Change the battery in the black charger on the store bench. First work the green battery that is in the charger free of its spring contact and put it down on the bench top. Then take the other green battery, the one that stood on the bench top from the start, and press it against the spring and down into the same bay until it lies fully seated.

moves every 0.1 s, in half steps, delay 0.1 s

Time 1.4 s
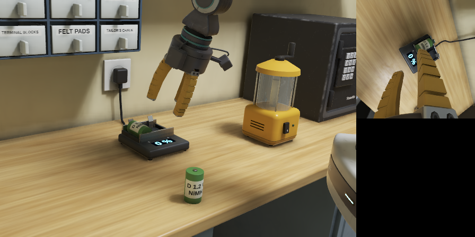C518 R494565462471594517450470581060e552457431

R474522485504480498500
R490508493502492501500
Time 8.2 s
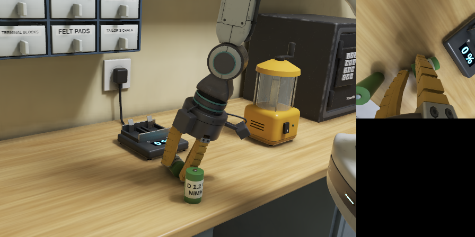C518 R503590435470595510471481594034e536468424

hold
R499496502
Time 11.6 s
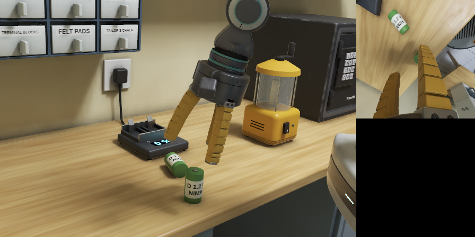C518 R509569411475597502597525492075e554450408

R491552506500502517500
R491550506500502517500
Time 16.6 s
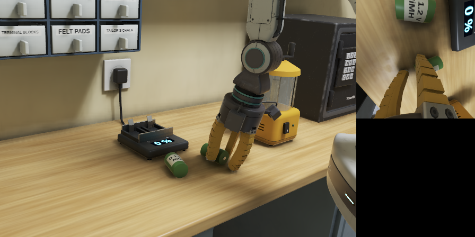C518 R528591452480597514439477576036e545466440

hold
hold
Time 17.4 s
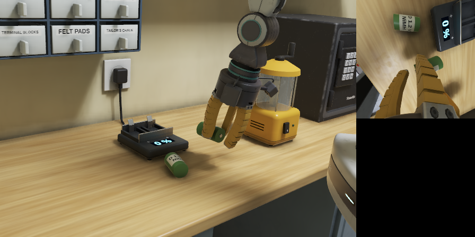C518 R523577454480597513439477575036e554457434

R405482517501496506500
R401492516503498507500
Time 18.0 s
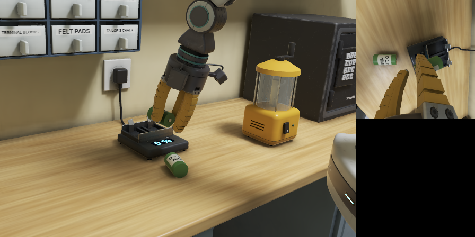C518 R494574459475596514438473574036e546461432

R472498505
hold
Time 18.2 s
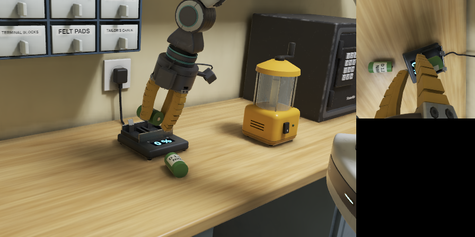C518 R489574460473595514439472574036e543464432

hold
R500498500
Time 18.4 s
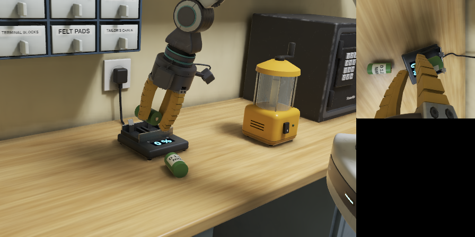C518 R489574460473595514439472574036e543464432

hold
hold
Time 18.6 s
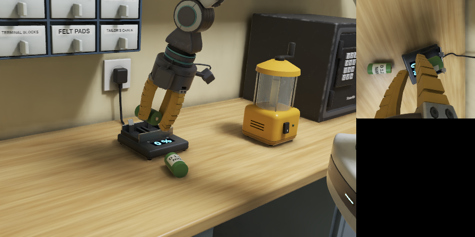C518 R489574460473595514439472574036e543464432

R489508512498500496500
R479516527497502493500
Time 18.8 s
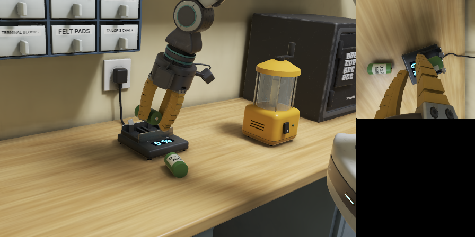C518 R489574460473595514439472574036e543464432

R474522531496504492500
R476520527497502493500
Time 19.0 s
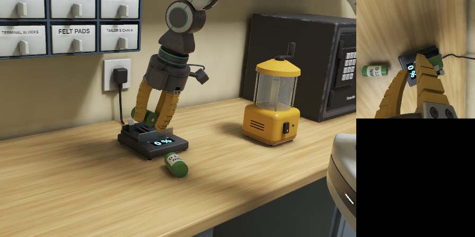C518 R485576464477597512439476575036e539469435

R484518520498502496500
R491518513
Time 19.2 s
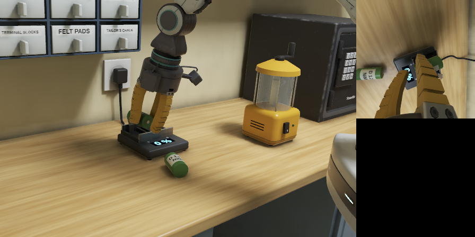C518 R484578466479597512438478575036e538471436

R497518508
R498518503
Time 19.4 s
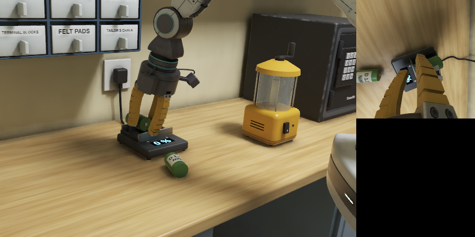C518 R483580467479597511439478576036e537473437

R500520500
R500520500
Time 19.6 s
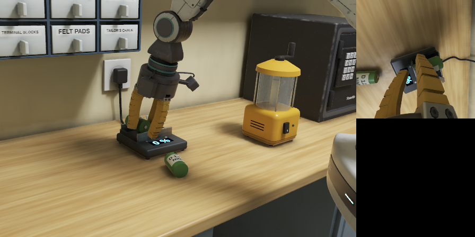C518 R483583467479597512439478576036e536475438

R499516502
R499516502
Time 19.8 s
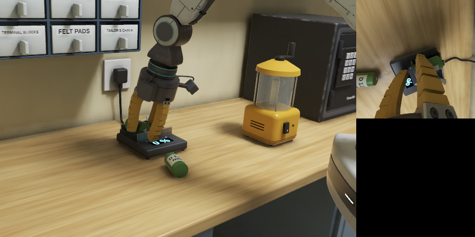C518 R483584467478597512439477576037e535476438

R498518503
R498518503
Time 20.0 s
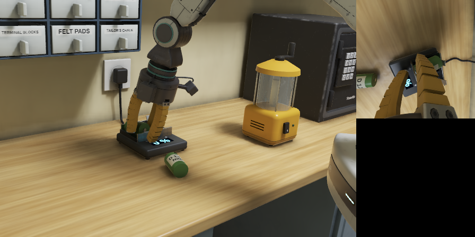C518 R482585468479597512439477576037e535476439

R497512505
hold
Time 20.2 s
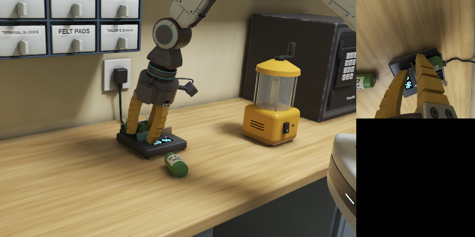C518 R482585468478597512439477576036e534477439

R498512499
hold
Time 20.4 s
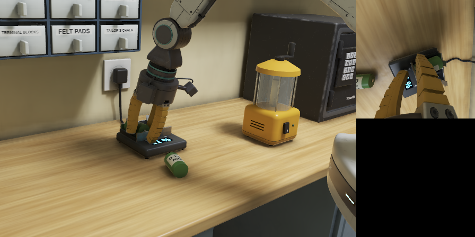C518 R482585469478597512439477575036e535477439

hold
R499506494498502499521
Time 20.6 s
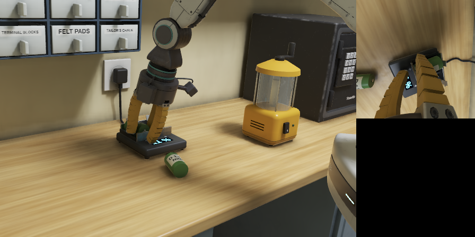C518 R482585469478597512439477575036e535477439

R499500494
R501498496498500499500
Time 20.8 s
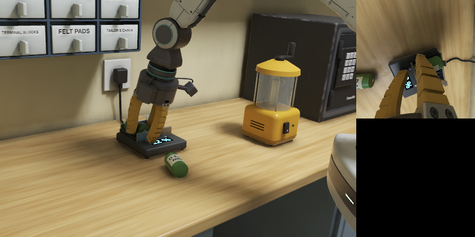C518 R482585468479597512439477576038e535477439

hold
hold
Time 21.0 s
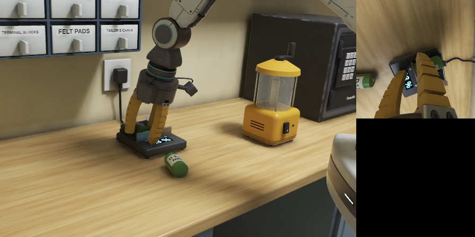C518 R482585468479597512439478576054e535477439

hold
hold
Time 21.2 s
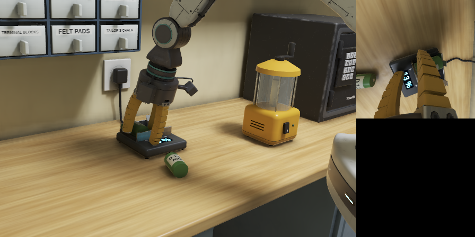C518 R482585468479597512439478576057e535477439

hold
hold
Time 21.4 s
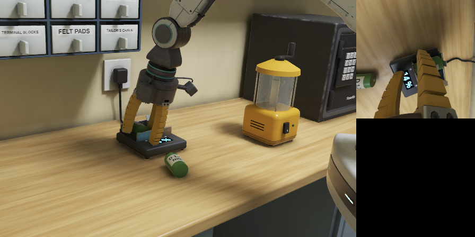C518 R482585468479597512439478576057e535477439

hold
R502478497
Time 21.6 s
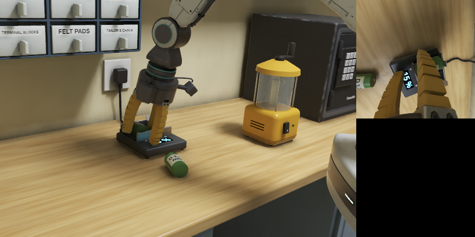C518 R482585468479597512439478576057e535477439

R507456490500500500523
R517438473502496504500
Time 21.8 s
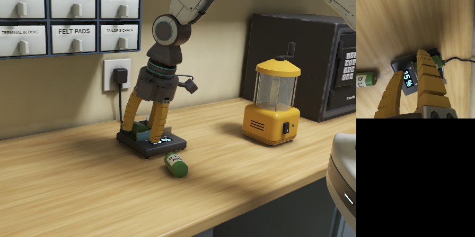C518 R482582468479597512439478576057e535476439

R526430455504492508500
R532424440505490511500
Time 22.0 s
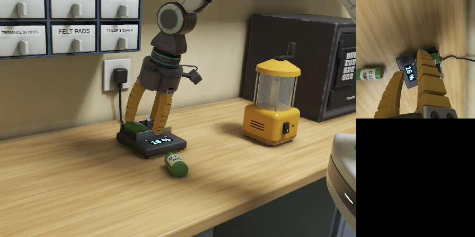C518 R485573463476596513437474574061e541466433

R536426435505490511500
R532442444503492507500
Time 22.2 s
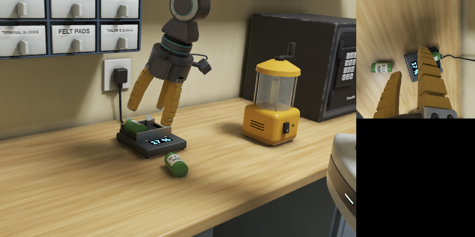C518 R488567457472595514436471571073e544462431

R522462462502494504500
R509484480
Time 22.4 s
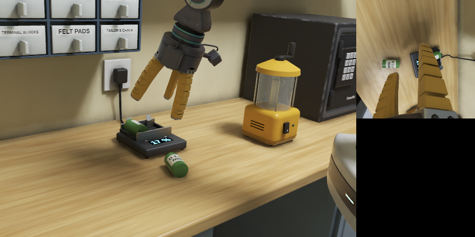C518 R492561452469594514435469569081e550456426

R500496493
R498500499500500500500
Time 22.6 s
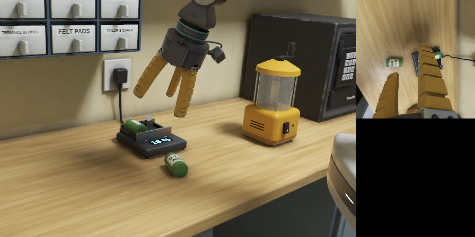C518 R492560450469594514435468569081e553454424

hold
hold
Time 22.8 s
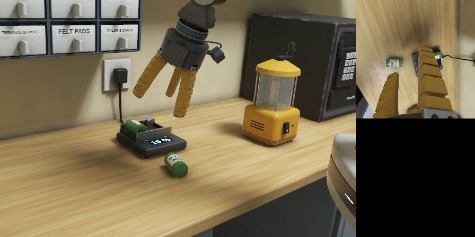C518 R492560450469594514435468569081e553454424

hold
hold
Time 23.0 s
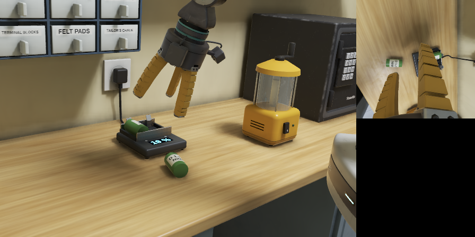C518 R492560450469594514435468569081e553454424

hold
R499500502
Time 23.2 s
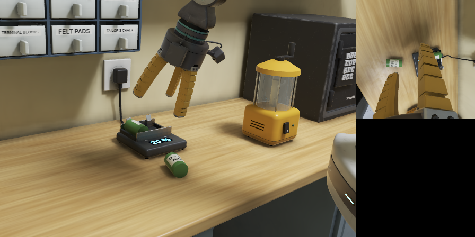C518 R492560450469594514435468569081e553454424

hold
hold
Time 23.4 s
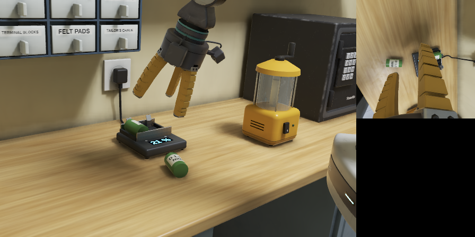C518 R492560450469594514435468569081e553454424

hold
hold
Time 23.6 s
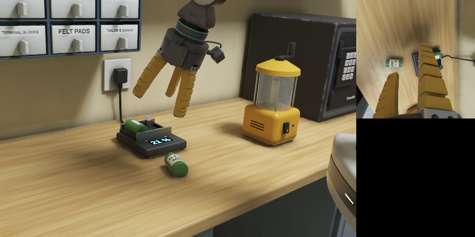C518 R492560450469594514435468569081e553454424

hold
hold
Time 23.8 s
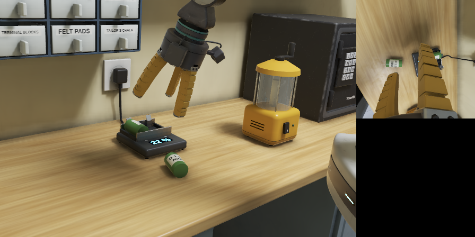C518 R492560450469594514435468569081e553454424

hold
hold
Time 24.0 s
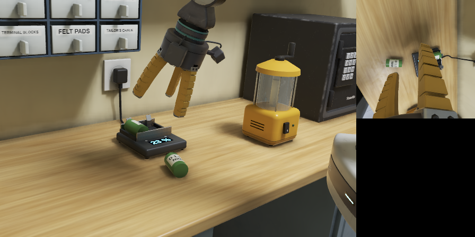C518 R492560450469594514435468569081e553454424

hold
